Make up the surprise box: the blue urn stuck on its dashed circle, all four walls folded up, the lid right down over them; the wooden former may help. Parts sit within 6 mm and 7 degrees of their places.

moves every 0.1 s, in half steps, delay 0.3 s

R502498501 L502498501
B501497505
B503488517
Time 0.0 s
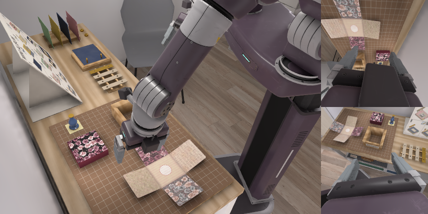C544 R515634465453566442416487553094e530528503 L490639354484597518411493456094e541533366

B506475533
B510464548
B513455560
B515450568
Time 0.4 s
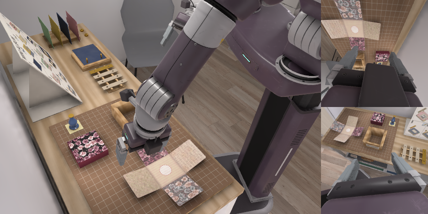C544 R512634464455566440414486549094e526528505 L492639352483597517413493451094e543533368

B515448572
B515449570
B514454564
B512461553
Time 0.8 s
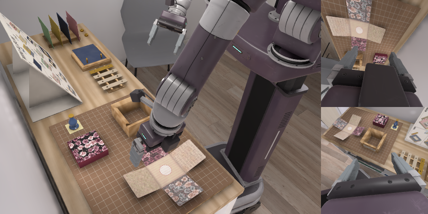C544 R499634467468566432406487532094e505528508 L501639353480597513424493436094e548533377

B508471539
B504483523
hold
hold
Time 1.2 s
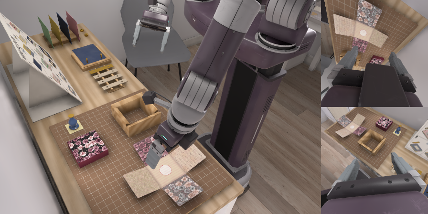C544 R488634466479566428402487516094e488528507 L507639354478597510435493425094e551533385

R506498497
hold
hold
hold
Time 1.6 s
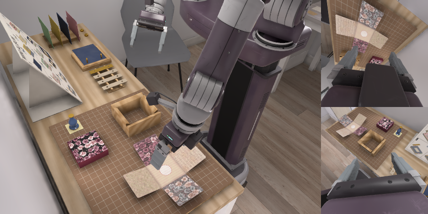C544 R488634465480566428402487515094e487528507 L509639353478597510436493423094e551533385

hold
hold
hold
hold
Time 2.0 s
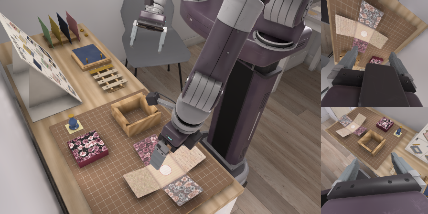C544 R487634466480566428402487515094e487528507 L508639354478597510436493424094e551533385

hold
Re516498500 Le500498500
hold
hold
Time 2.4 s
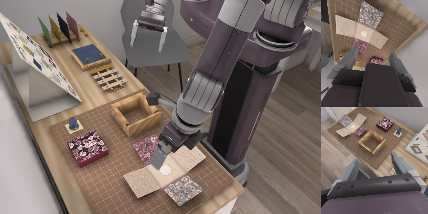C544 R488634465480566428402487515094e487528507 L509639354478597510436493424094e551533385

hold
R500500500502498501466
R495504497508494507500 L507498495500498500500
R488508493515488515500 L518498487500494500500
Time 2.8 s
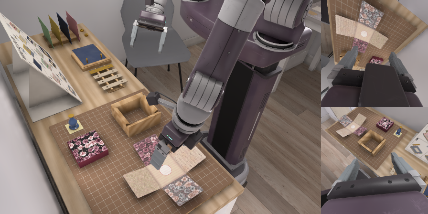C544 R488634465480566428402487515094e489528507 L509639354478597510436493424094e551533385

R470514484533478527500 L532498474500490500500
R450522475549470539500 L542500466500486500500
R429528463563472544500 L538500468500488500500
R418530457565480540500 L525500480500492500500
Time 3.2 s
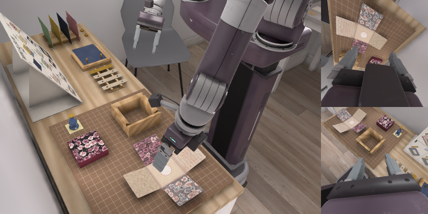C544 R484636464479573435403475504060e492525501 L512639351478597509439493421094e553532384

R435524460550488521500 L512498491
R456518471532494504500
R464516478523498496500
R464516478519498495500
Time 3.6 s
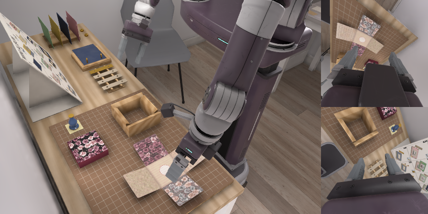C544 R469642454468587464413457475060e500524485 L517639346477597508444493417094e556533381

R462516474521496491500
R456520469523492483500
R452524462526490478500
R442528456523492471500
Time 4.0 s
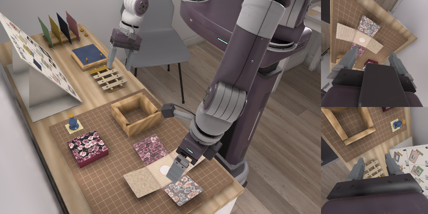C544 R461646449472593477412466466060e497527479 L517639346477597507444493417094e556533382

R432532449512500466500
R432538437487516461500
R432540428456536464500
R429536426437550474500
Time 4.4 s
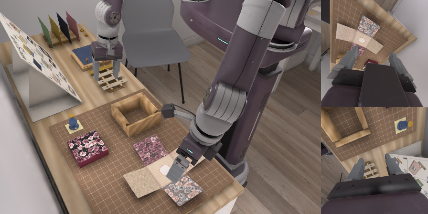C544 R449652439494599491409491459060e484537469 L517639346477597508444493417094e556533382

R426534432433554486500
R436528446444548494500
R456520464461536501500
R474510481477522504500
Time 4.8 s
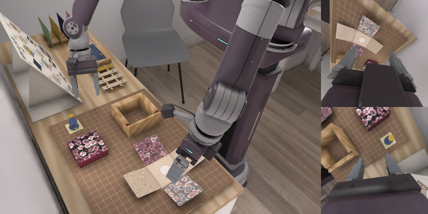C544 R435660424506589455401501489060e471556473 L517639346477597507444493417094e556532382

Re526548519
Re524536518
Re525534516
R501500503
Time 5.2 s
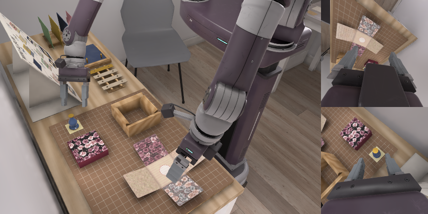C544 R428663418497579439400500505060e470565476 L517639346477597508444493417094e556532382

R501500503498500499500
hold
hold
hold
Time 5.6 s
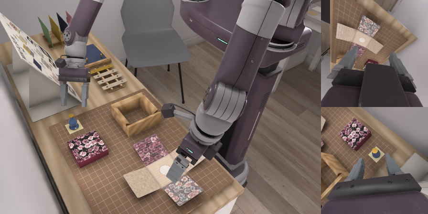C544 R428663418497579439400500506060e470565476 L517639346477597508444493417094e556532382

hold
Re529528514
R504496502 L503496504
R505496503
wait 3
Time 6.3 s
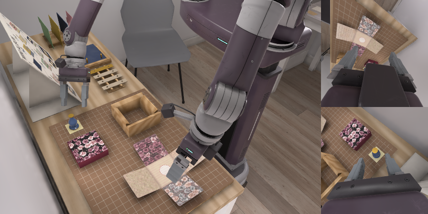C544 R428663419497579438400500506060e470564476 L517639346477597508444493417094e556532382

R500508496500500500486
R498518487
R495530479
R497538473
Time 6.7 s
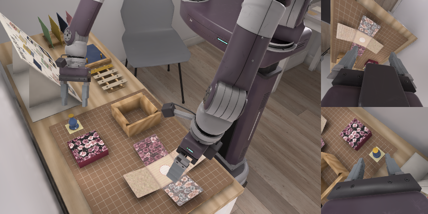C544 R428663418497579438400500506052e470565476 L518639346477597508444493417094e556532382

R498538474
R498532478
R499524481
R501518487
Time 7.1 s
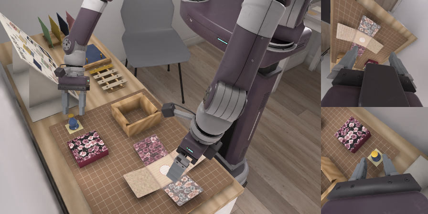C544 R427671413497579438400501505046e470574473 L517639346477597508444493417094e556532382

R501510494
hold
hold
R501496503500500500460
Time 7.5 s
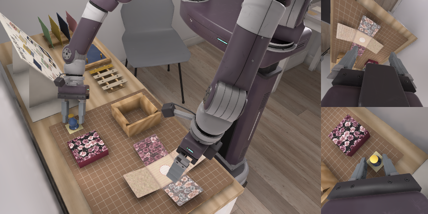C544 R427675410497579438400500505046e470580471 L518639346477597508444493417094e556532382

R502498501500500500460
R502498501500500500460
R506498501500500500500
hold
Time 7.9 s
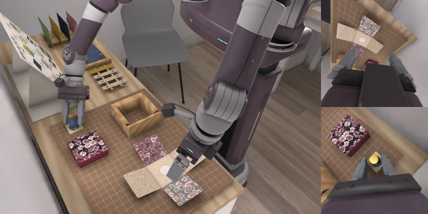C544 R426675410497579438400500506028e470580471 L517639346477597508444493417094e556532382

hold
hold
hold
R501498503
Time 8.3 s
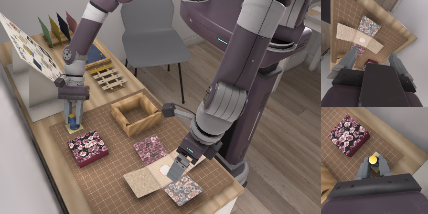C544 R427675409497579439400500506027e470579471 L518639346477597508444493417094e556532382

hold
R499498502
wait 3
R501498503
hold
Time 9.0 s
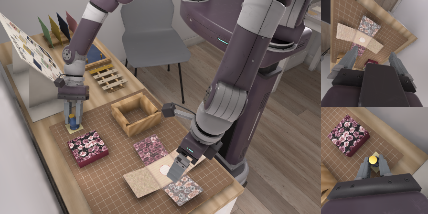C544 R427675410497579438400500506027e470580471 L518639346477597508444493417094e556532382

R504486502
R507470499
R523446492500498500500
R542434482
R568448469500496500500
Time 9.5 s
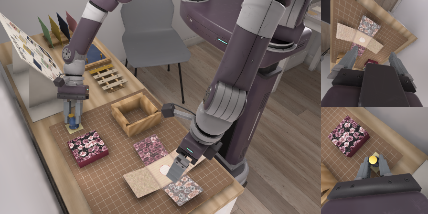C544 R427673409496579438400500506027e470577471 L517639346477597508444493417094e556532382

R589472458
R600488450
R603494450500498500500
R602498451500496500500
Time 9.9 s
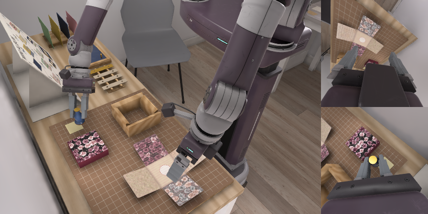C544 R439663403497579438400500504027e477564466 L518639346477597508444493417094e556532382

R601500453
R600498452499496497500
R600498452
R600498452
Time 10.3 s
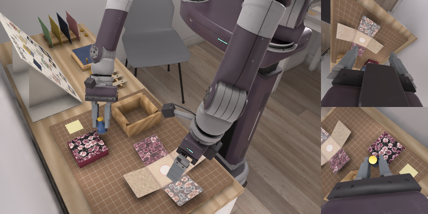C544 R460663392498579439400499503027e490561459 L518639346477597508444493417094e556532382

R600498452500498500500
R600498452499496502500
R598498451
R593502455498496499500
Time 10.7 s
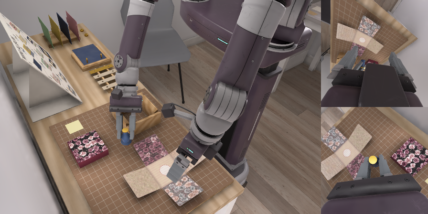C544 R481663381499579439400500501027e502561453 L518639346477597508444493417094e556532382

R583510461
R564522471
R545530481
R526530489
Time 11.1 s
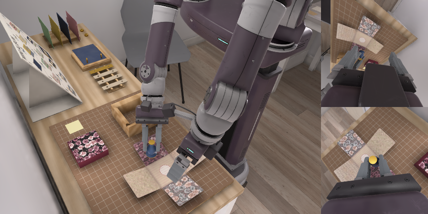C544 R501664371501579438400500499027e514564448 L518639346477597508444493417094e556532382

R515526494
R507514499
hold
R501498503
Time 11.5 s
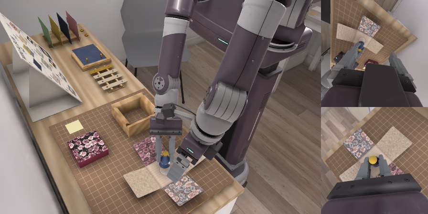C544 R508670367501579438400500499027e518571446 L518639346477597508444493417094e556532382

hold
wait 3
R502504501
R500512500
R500516500
